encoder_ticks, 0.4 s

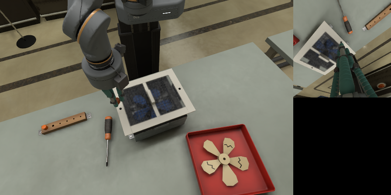R joints 6 17 24 119 -12 44 -45, 508 -143 187, 0 0 -100, 20 -98 0, 17. Torso joints 870. Base. Camera 807 -63 687, -50 4 -86, 15 99 -4
2121,2237,2319,3400,1915,2543,1531,17,870,0,0,2048

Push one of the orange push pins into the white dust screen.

2117,2243,2357,3414,1931,2481,1547,7,870,0,0,2048
